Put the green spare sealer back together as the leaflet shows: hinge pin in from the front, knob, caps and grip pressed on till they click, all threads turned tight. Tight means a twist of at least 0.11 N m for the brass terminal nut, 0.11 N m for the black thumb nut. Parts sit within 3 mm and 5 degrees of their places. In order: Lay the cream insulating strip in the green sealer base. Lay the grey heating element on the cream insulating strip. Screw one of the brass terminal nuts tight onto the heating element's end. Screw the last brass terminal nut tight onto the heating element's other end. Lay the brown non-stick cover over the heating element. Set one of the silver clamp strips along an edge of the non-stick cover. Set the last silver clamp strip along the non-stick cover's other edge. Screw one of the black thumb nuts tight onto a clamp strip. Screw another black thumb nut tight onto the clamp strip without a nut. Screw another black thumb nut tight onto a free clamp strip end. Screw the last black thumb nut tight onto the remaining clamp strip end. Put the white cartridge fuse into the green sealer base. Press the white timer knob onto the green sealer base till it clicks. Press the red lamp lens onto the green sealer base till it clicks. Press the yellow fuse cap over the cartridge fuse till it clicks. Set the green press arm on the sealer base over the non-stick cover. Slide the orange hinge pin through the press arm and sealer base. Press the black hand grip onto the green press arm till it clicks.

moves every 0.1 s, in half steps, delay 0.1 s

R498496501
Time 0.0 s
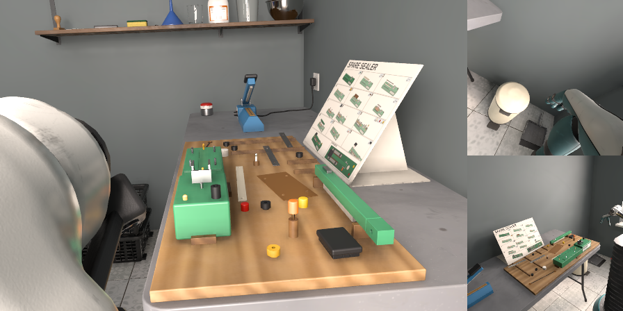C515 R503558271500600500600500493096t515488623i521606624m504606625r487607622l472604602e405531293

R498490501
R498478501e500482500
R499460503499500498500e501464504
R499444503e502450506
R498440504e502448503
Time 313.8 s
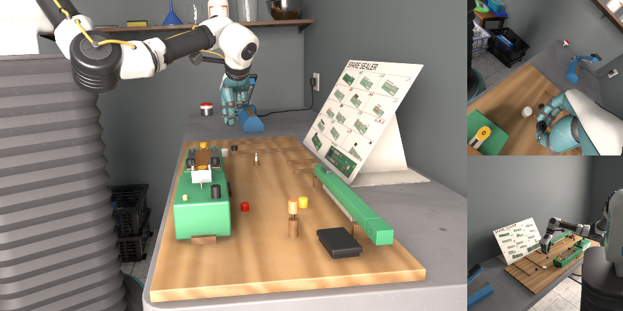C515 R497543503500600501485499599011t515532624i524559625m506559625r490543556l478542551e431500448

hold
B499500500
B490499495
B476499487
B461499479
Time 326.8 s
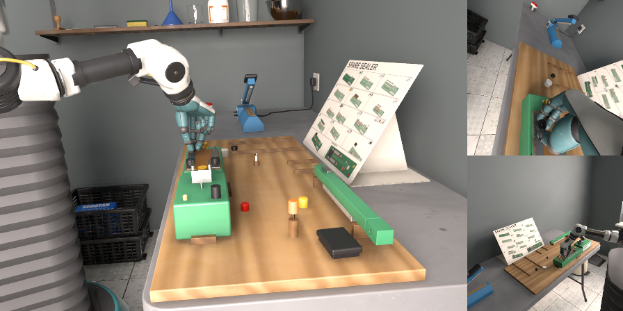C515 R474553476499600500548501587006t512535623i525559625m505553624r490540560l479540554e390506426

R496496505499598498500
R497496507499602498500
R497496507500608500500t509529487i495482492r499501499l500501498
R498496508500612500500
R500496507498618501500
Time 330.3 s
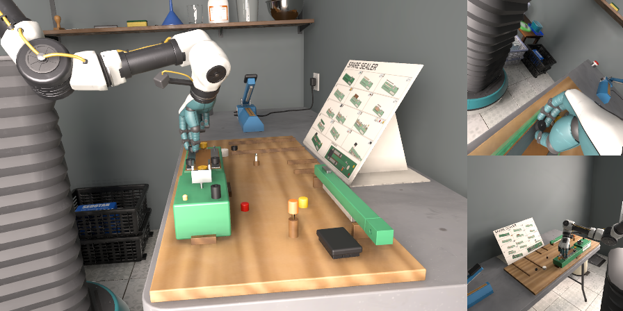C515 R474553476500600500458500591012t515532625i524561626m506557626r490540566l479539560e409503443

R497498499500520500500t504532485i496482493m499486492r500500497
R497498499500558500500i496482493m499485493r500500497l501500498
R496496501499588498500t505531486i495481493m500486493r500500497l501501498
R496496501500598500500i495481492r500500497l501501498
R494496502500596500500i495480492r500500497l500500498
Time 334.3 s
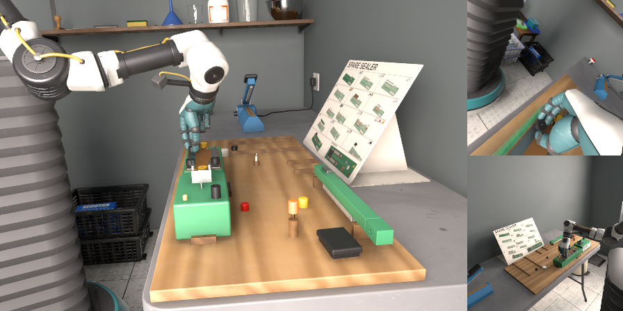C515 R474553476501600501462499592016t515531624i524563625m506562625r490541566l479539560e409503442

Rt500499500i500501500m500495500
R496496501498502501500t501507498i499497499m500497498
R497498499498530501500t503519493i498491497m500492495r500500497l500500498
R497498499497568499500t504531487i498485495m499487492l501500497
R496496498499592498500t504531487i498486495m499486493r500500497
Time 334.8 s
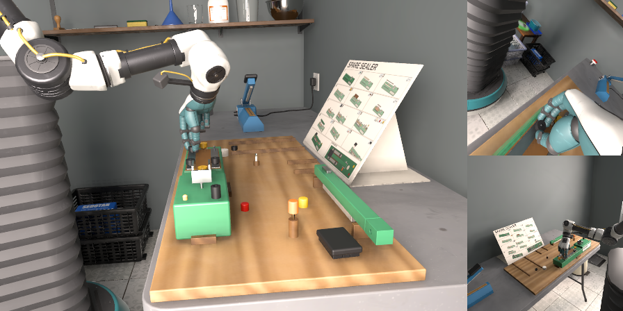C515 R474553476500600500464500593011t514532624i523560625m506557625r490541566l479539559e408503441

R493496500502600499500i497485494r500500497l501501497
R494496502502598499500t507528488i496484494r500500497
R493496505502592499500l501500498
R495496506500590500500r500500497l500500498
R495496506500592500500
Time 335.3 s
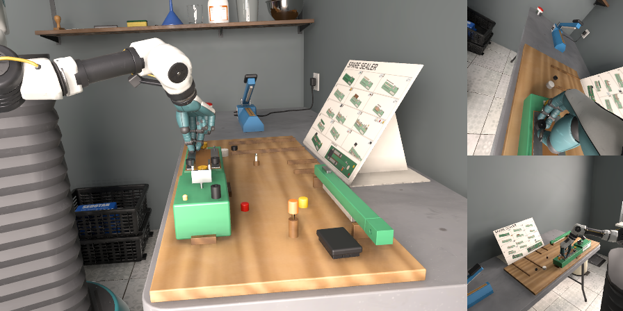C515 R474553476500600499542501591007t513535623i523561625m506555624r490541561l479540555e391505426

R495496506502596499500t508529487i498483493r500501497l500500498
R496496508502602499500
R497496507500606500500r500501498l500501498
R498496508500610500500
R498496508500616500500
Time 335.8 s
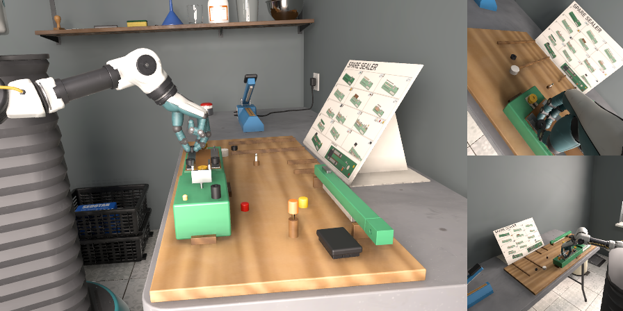C515 R473553475499600500596501528007t512535623i525560625m506555624r490541558l479540552e376516440

R501496509500622500500t509529487r499501499l500501499
R501496509497624499500
R503496508497626499500t509527488i496485494m499490495
R504496509499626498500t505514496i498493498m500495498
R506496508500622500500t500499500i500501500m501500500r501499500l500499500
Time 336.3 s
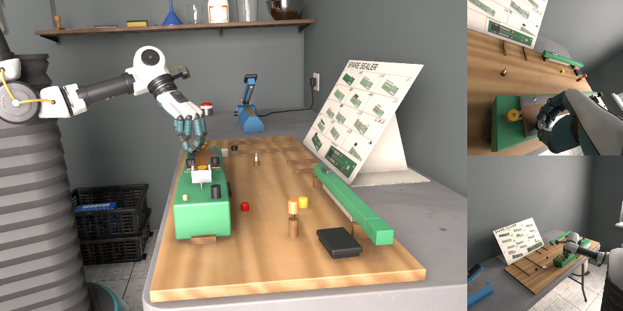C515 R472553476499600500572501431007t512535623i525559625m506554624r490542556l478541551e379520470

R506494505500564500500t500498500i500502500m500502500
R505492504500472500500t500496500i500504500m500503500
R502492503500404500500t503494500i500507500m500508499r500499502l501500501
R501492502499380498500t504494500i499505500m500509500r500499506l501499505
R499494503501376497500t504496500i499502500m500509500r499500505l501499504
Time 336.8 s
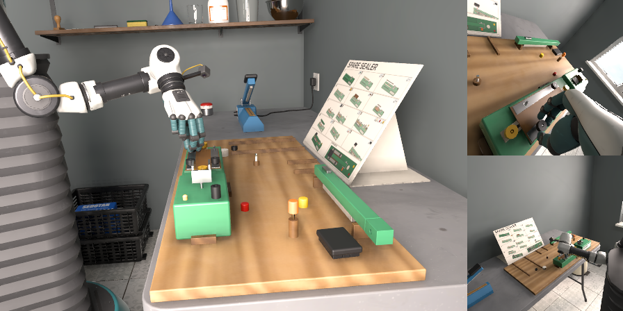C515 R473553476499600501557501418016t511530624i525564625m506560625r491541557l478540551e383519474

R498496501501376497500t502499501m500504501r500500503
R498496501501376497500m500500501r500500502l500500504
R498496501502382499500i499500500r500500502
R497496502502388499500t500501500m500498500l500500504
R498496501503394501500r500500502
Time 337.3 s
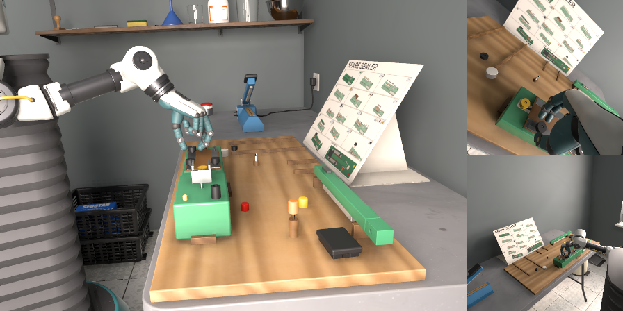C515 R473553476500600499600500501025t515527625i524566625m506567625r490541562l479539557e375519447

R498498501501398502500r500500502
R498498501501404502500r500500502
R499498503503406501500
R500500500503410501500
R500500500503410501500
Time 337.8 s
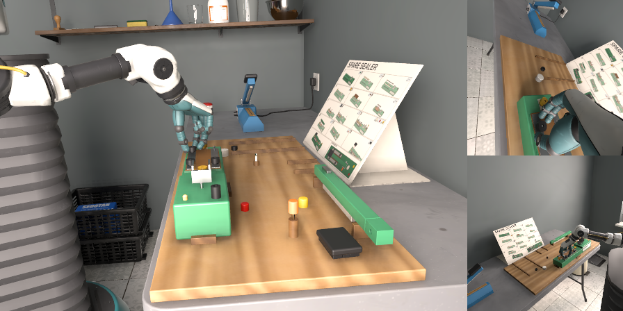C515 R473553476500600499555501583023t515528625i523566625m506566625r490541565l478539560e387507426

R498498501501408502500
R501496502501404502500t500505500i500496500m500495500
R499496503500398500500
R498494504501418502500t500505500m500495500
R497494502499456503500t500505500i500496500m500495500
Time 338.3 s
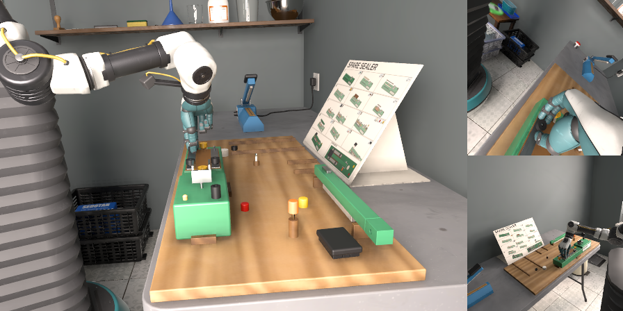C515 R474553476501600500476500597017t515531625i523563625m506563625r490541565l478539560e405504437

R497496502499486503500t500500499i500496500m500495500
Rt500500499i500501500m500495500
Ri500501500m500494500
R497496499t501515496i499495498m500496497r500500499l500500499
Rt502524493i499489497m499492495r500500497l501500497
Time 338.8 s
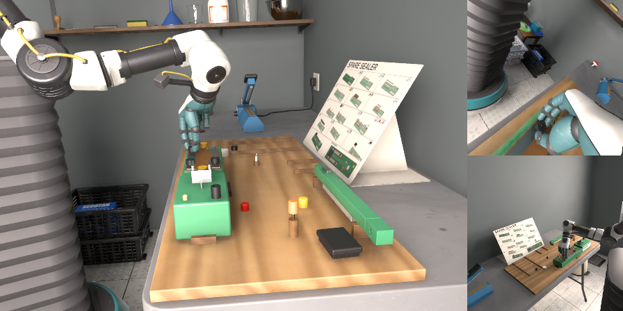C515 R473553476500600501458499591014t515530624i524562625m506557626r490541565l478539560e409503443

R497498499500522500500t501518495i499492498m500495496
R497498499499562498500t502519494i499491498m500492496r500500497
R496496501499590498500t503521492i498490496m500491495r500500497l501500498
R494496502500598500500t504524490i498488495m499488494l500500498
R494498502501596502500t505527489i497487495m499487493r500500497l500500498
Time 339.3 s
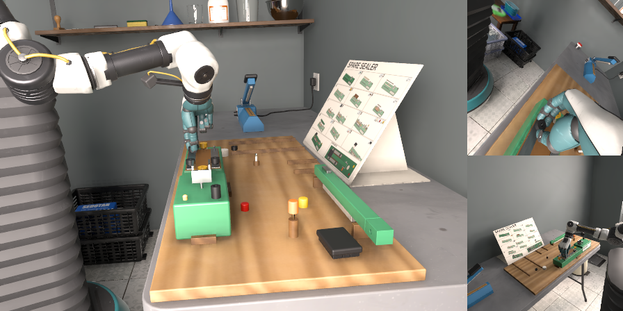C515 R474553476500600499491501600010t514534624i524560625m507558625r490541562l479539556e402504433

R495498503502594499500t506530487i497486495m499485492r500500497l500500498
R495496503502590499500t508531486i497485494l500501498
R496496505500592500500r500501498l500501498
R496496505500594500500m498485492l500501498
R495496506499600498500
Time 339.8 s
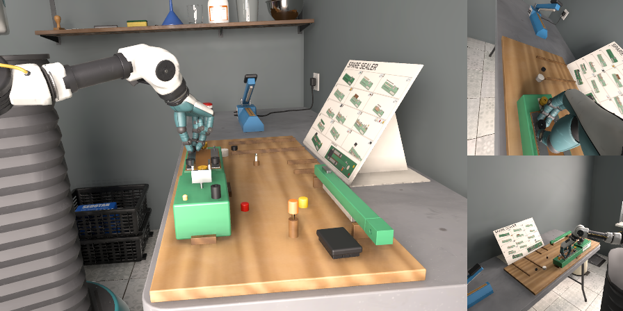C515 R474553476499600500566501575008t512535624i525559625m507557625r491541558l479540553e385508427

R497496507499604498500t510531486r499501499l500501499
R497496507499610498500
R500496507500616500500
R500496507500620500500i496485494m499487493r500501499l500501499
R501496509498624501500
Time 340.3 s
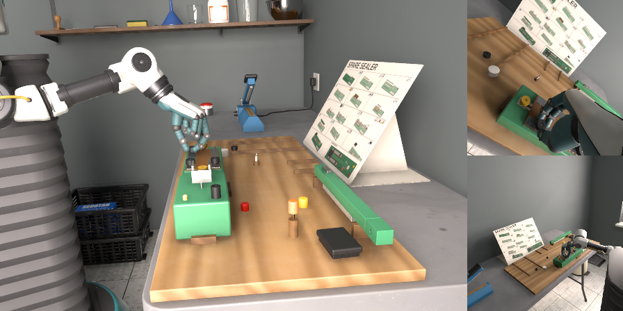C515 R473553475499600501600501493007t513535624i525560625m506555624r490542557l478541552e374520451

R503496508497626499500
R503496508497624499500t506518494i498491497m499493497
R505496507497622499500t500502500i500499500m500499500l500500501
R506494505498578501500t500498500i501502500m500502500r500500501
R505492504500490500500t500497500i501504500m501504500
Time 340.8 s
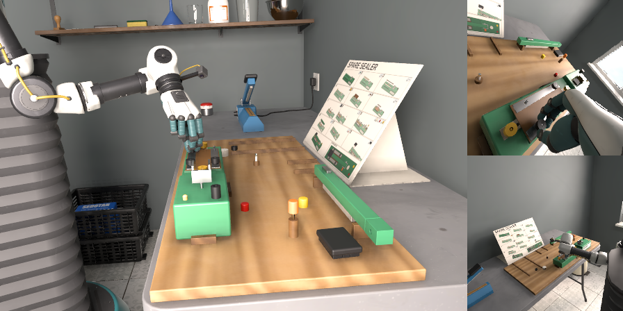C515 R472553476500600501541501409009t513534624i524560625m506556625r490543556l478542551e386518477

R502492503500418500500t502494500i500507500m501508500r500499502l501499502
R501492502501384497500t504494499m501508499l500499503
R498494501501376497500t503496500i499502500m500508500r500497504l501498505
R497496499499374498500t502499500m500503500r500499506l500499503
R498496501499374498500l500500503
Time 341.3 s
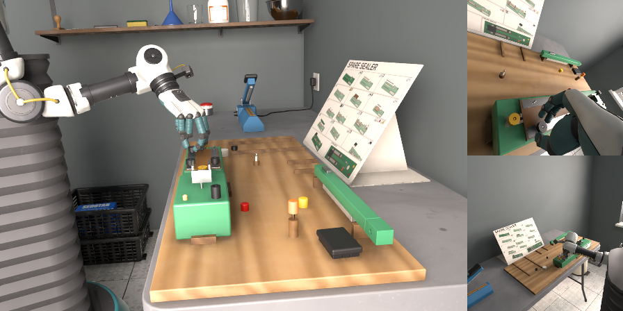C515 R473553476500600501583501445025t515527624i524567625m507566624r490541559l478541554e377521467

R498496501502380499500m500498500r500500504l500500502
R497496502503386501500
R497496502503392501500r500500502
R498496501502396499500l501500501
R498498501500404500500
